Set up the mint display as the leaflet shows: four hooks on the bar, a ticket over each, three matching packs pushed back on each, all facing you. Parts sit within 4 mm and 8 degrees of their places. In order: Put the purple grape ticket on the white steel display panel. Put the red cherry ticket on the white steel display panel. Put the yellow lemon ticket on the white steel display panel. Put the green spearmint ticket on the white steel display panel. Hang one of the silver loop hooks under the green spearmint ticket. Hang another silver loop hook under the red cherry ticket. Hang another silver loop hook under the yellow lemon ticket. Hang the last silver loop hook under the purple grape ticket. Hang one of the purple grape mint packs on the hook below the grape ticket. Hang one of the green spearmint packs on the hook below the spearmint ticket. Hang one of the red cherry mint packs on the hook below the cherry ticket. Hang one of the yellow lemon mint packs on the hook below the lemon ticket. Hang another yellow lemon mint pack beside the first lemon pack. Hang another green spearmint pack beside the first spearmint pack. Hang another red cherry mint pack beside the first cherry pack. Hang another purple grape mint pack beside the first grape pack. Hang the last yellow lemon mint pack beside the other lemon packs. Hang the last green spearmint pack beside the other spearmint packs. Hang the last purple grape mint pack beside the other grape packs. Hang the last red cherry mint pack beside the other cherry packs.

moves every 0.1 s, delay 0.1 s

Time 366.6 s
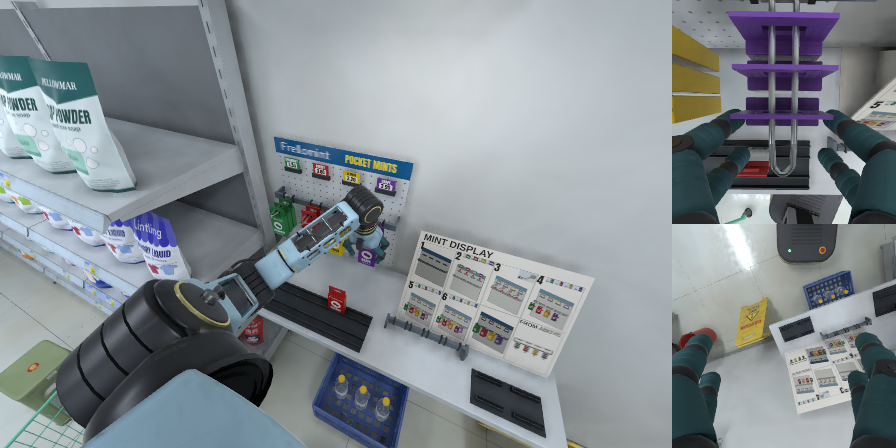C540 R586543255500600500430500571112t519434631i519566631m481566631r481434631e580499179 L522634378513595528590500457062t519539632i519461631m481462631r481539631e454605322 E545540

L486497470
L478499458
L468506454
L458518459
L454531468
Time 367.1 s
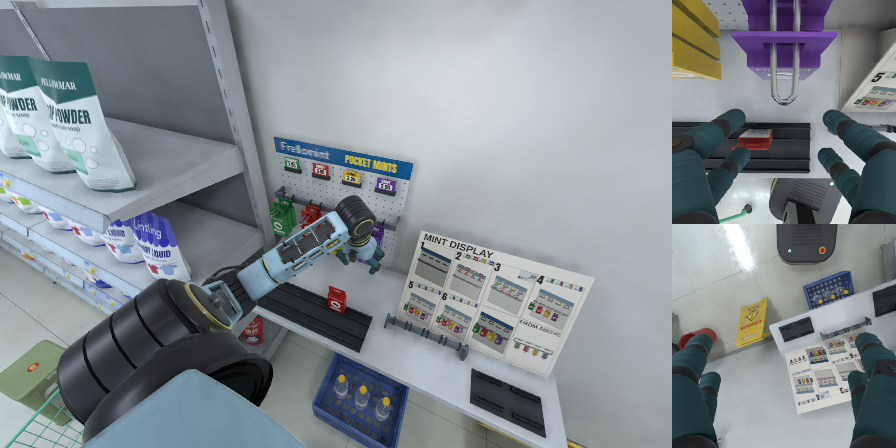C540 R586543255500600500430500571112t519434631i519566631m481566631r481434631e580499179 L514635364514595529590500457062t519539632i519461631m481462631r481539631e439607314 E545540

L455543475
L462548481
L470546485
L479535490e481498481
L488521493
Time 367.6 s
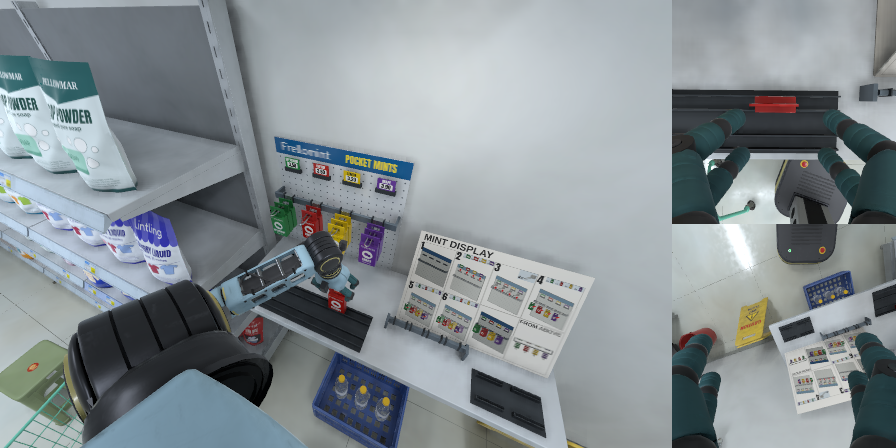C540 R586543255500600500430500571112t519434631i519566631m481566631r481434631e581499179 L498652356514595528590500457062t519539632i519461631m481462631r481539631e424608301 E545540

hold
hold
hold
hold
L501508501
L502518504
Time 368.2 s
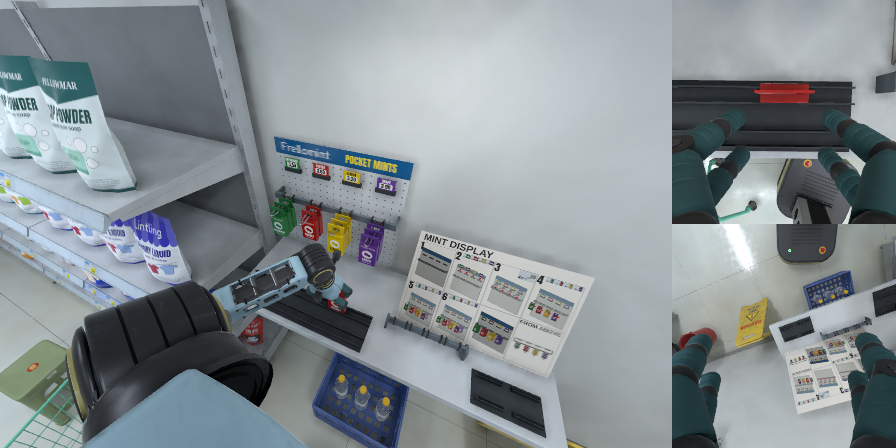C540 R586543255500600500430500571112t519434631i519566631m481566631r481434631e581499179 L496656355513595528590500457062t519539632i519461631m481462631r481539631e423607300 E545540

L503526506
L504529508
L504530508
L504528507
L502519504
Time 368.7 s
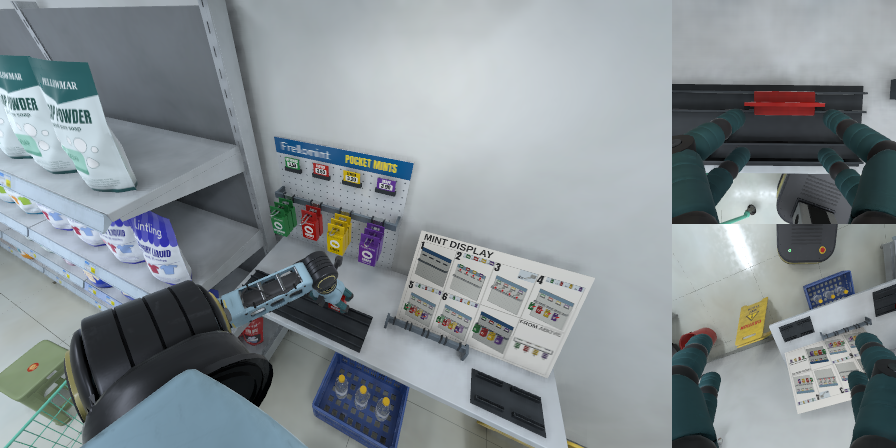C540 R586543255500600500430500571112t519434631i519566631m481566631r481434631e581499179 L498668358513595528590500457062t519539632i519461631m481462631r481539631e427610300 E545540

hold
hold
L500500499
L500500499
hold
Lt500496499i500505500m500505500r500495500
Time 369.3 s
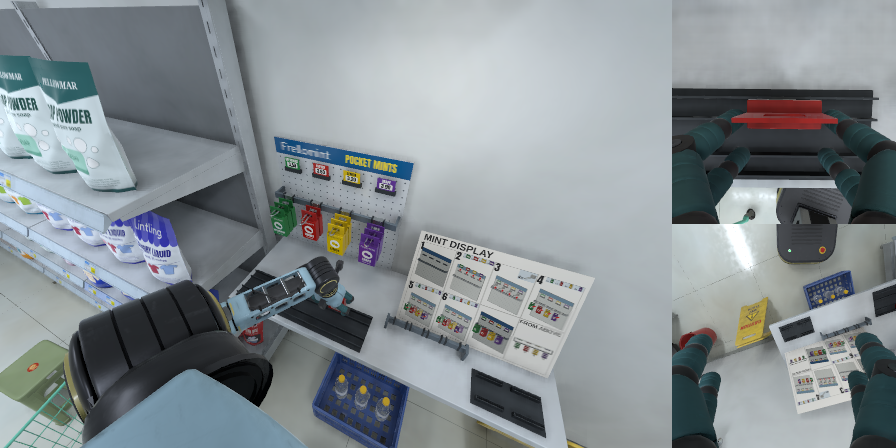C540 R586543255500600500430500571112t519434631i519566631m481566631r481434631e581499179 L498671359513595528590500457062t519539632i519461631m481462631r481539631e428611300 E545540

hold
Lt500495500i500505500m500505500r500495500
Lt500499500i500501500m500501500r500499500
Lt500494500i500510499m500509499r500491499
Lt500487498i500521496m500520496r500480496
Lt500482496i500528493m500526493r500474493
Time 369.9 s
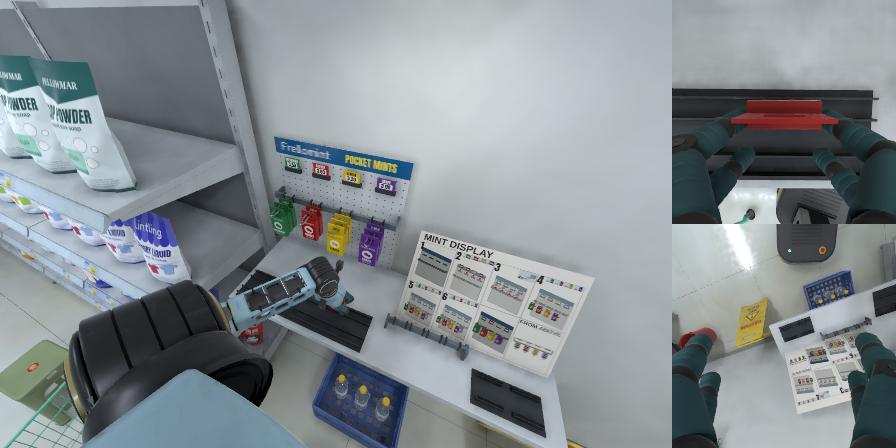C540 R586543255500600500430500571112t519434631i519566631m481566631r481434631e581499179 L498671359513595528590500457052t519534631i519466631m481469631r481531631e428611300 E545540

Lt500486497i500522495m500516496r500484496
L500494499i500519496m500504499r500496499
L499484499t500490499i500515498m500494503r500506503e496495505
L499470499t500492499i500511498m500490503r500510503e494492508
L499456499t500494500i500509499m500490503r500510503
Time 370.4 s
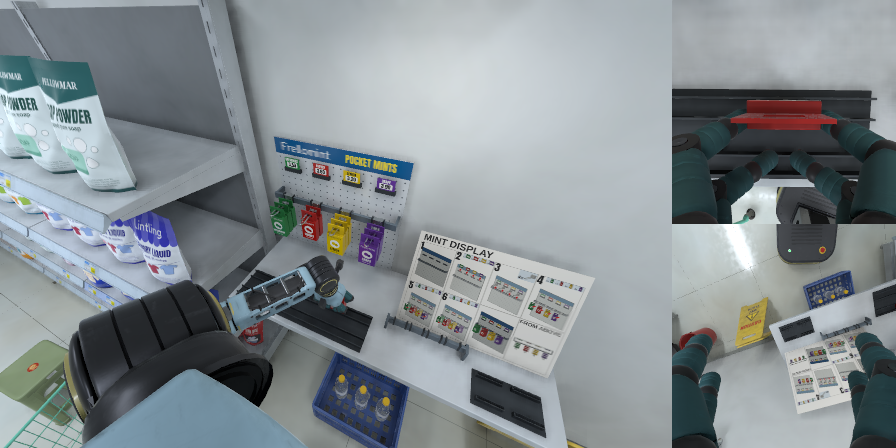C540 R586543255500600500430500571112t519434631i519566631m481566631r481434631e580499179 L498669359513595528590500457050t519533631i519466631m481485628r481515628e427610301 E545540

L500445500t500495500i500508499m500491502r500509502
L500438499t500496500i500507499m500493501r500507501
L498435501t500496500i500506499m500494501r500506501
L494435505t500497500e498486519
L484446515i500505500r500503501
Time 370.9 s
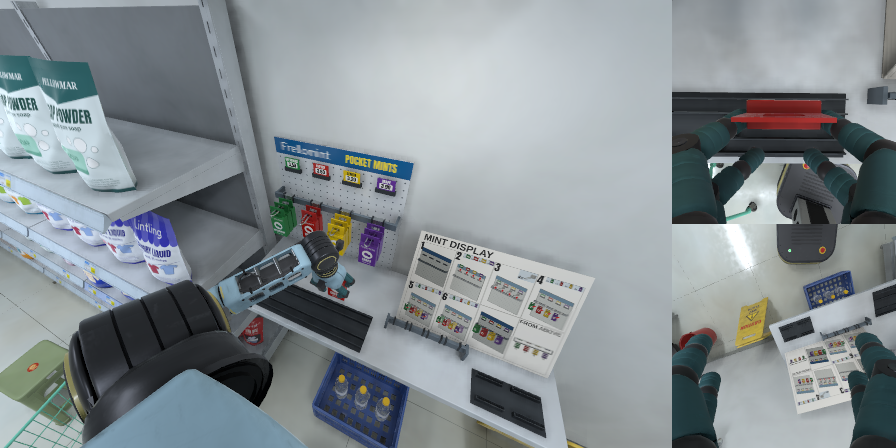C540 R586543255500600500430500571112t519434631i519566631m481566631r481434631e581499179 L498645359514595528590500457052t519534631i519466631m481474630r481527630e425606306 E545540

L470465528m500498500
L459482538m500498500r500502500
L453492543i500504499
L451496545i500505499
L451497546t500496499i500506499m500501500r500499500
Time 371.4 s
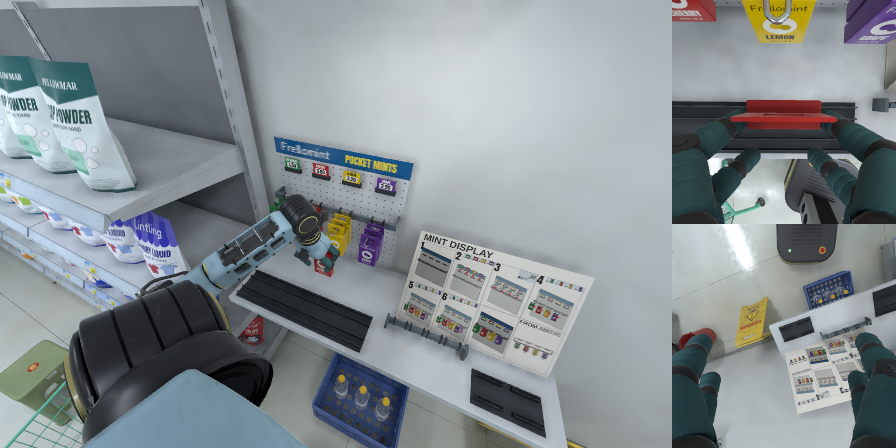C540 R586544255500600500430500571112t519434631i519566631m481566631r481434631e581499179 L484634373514595527590499457052t519534632i519465631m481471631r481530631e421600308 E545540

L454497543t500495499i500508499m500503500r500497500
L460498537e495488508
L470498527
Lt500496500i500507500m500500499r500500499
L493498505t500497500i500506500m500499500r500501500
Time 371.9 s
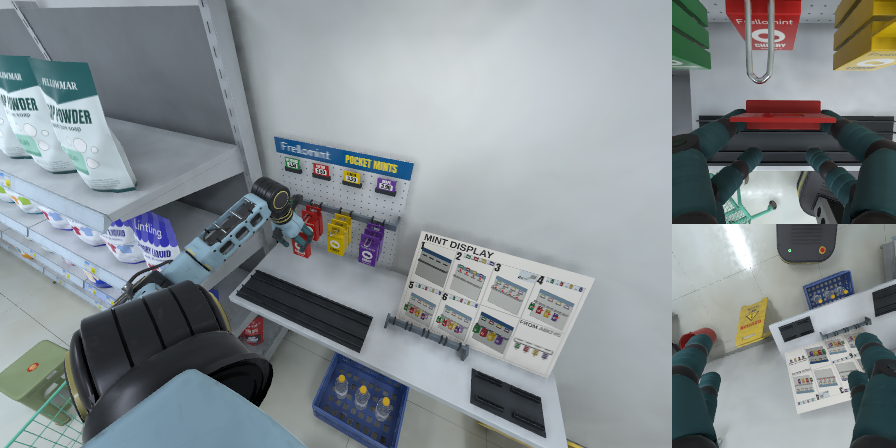C540 R586544255500600500430500571112t519434631i519566631m481566631r481434631e581499179 L468633389514595527590499457052t519533631i519465631m481473631r481527631e419597311 E545540

Lm500498500r500502500
Li500505499
Lm500498500r500502500
L500499499
L502499504
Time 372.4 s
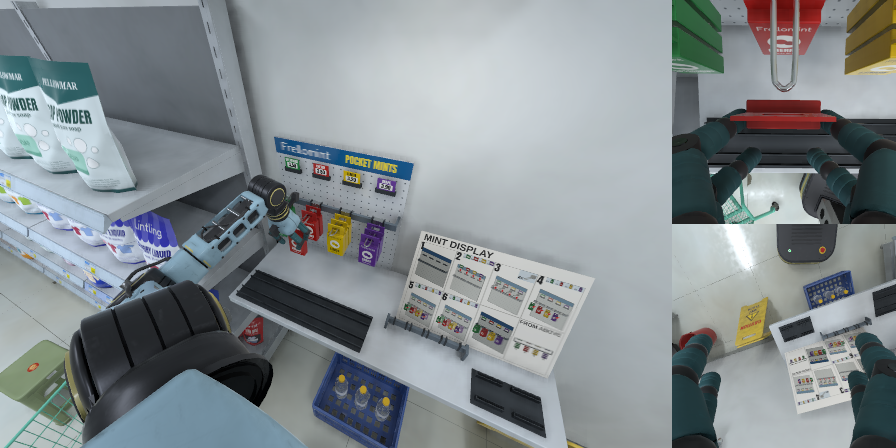C540 R586544255500600500430500571112t519434631i519566631m481566631r481434631e581499179 L467633390513595528590500457052t519534631i519465631m481472631r481529631e419596311 E545540

L505500510t500496499i500507499m500501500r500499500
L509501517t500495499i500509499m500503500r500497500
L511501521
L511500521
L509499519t500496500i500507499
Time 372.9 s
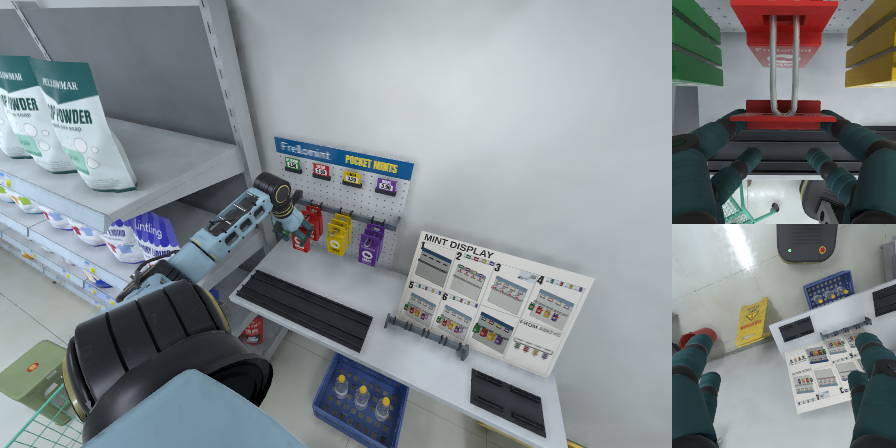C540 R586544255500600500430500571112t519434631i519566631m481566631r481434631e581499179 L470634396513595527590500457052t519533631i519465631m481473631r481527631e423594317 E545540

L507498514m500499500r500501500
L505498511t500497500i500506500m500498500r500502500
L503500506
L502502502i500505499m500498500r500502500
Li500505499
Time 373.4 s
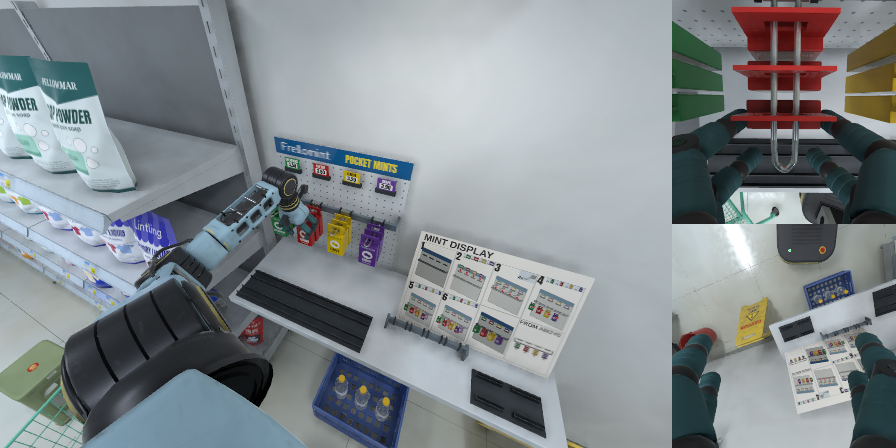C540 R586544255500600500430500571112t519434631i519566631m481566631r481434631e581499179 L472634401513595528590500457052t519534631i519465632m481472631r481528631e427593321 E545540

hold
Li500506499m500501500r500499500
L500499499t500496499i500507499r500498500
Lt500495499i500508499m500502500
hold
Lt500498500i500504500m500501500
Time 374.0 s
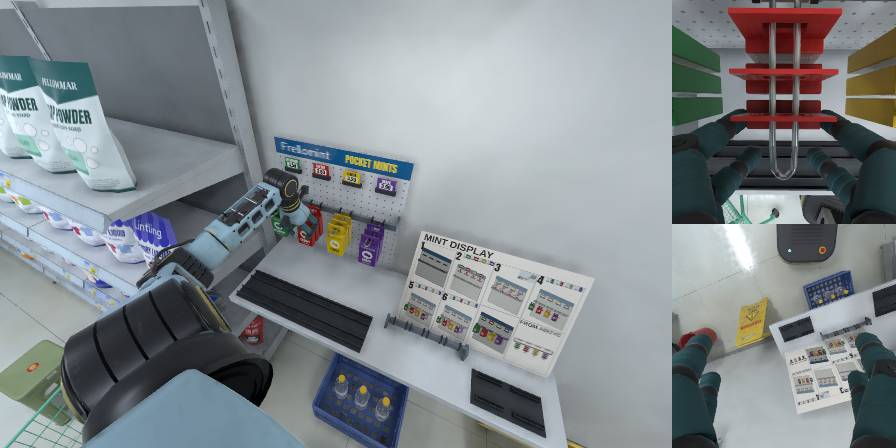C540 R586544255500600500430500571112t519434631i519566631m481566631r481434631e581499179 L472635402513595528590500457052t519533631i519465631m481473631r481528631e427593321 E545540

Lt500501500i500499500m500499500r500501500
Lt500503500i500498500m500497500r500503500
Lt500504500i500496500m500494500r500506500
Lt500506500i500494500m500490500r500510500
Lt500503500i500496500m500491500
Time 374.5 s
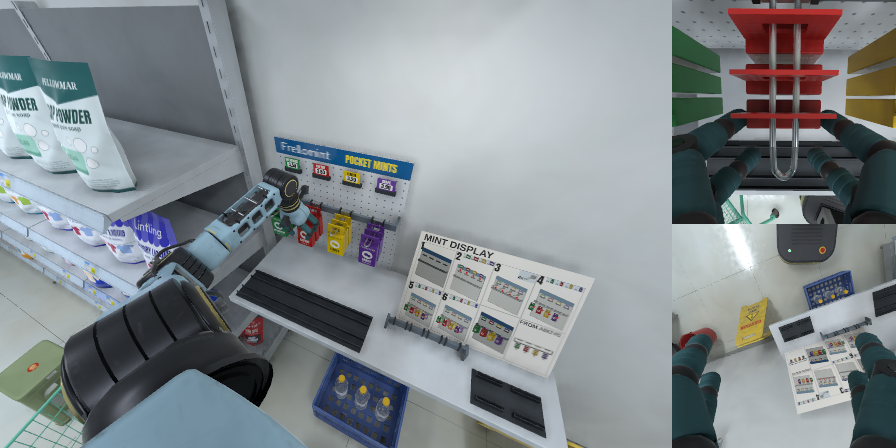C540 R586544255500600500430500571112t519434631i519566631m481566631r481434631e581499179 L472635402513595528590500457058t519537631i519463631m481470631r481531631e427593321 E545540

L500499498i500499500
Li500501500m500496500r500503500
hold
hold
L497498493
L493497483
